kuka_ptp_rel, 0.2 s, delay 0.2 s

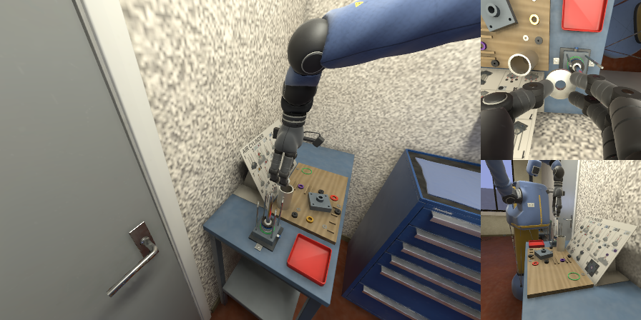R joints 132 25 -111 121 -68 31 26, 599 -34 269, 1 1 -100, -93 35 0, 21, tips 0 -22 176, 15 22 178, -15 22 178. Torso joints 634. Base. Camera 142 14 619, 82 17 -55, 20 -98 0

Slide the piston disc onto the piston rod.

PTP_REL {A1 -0.33, A2 -0.38, A3 0.67, A4 0.84, A5 0.25, A6 -0.36, A7 1.48}
GRIP(6.7)
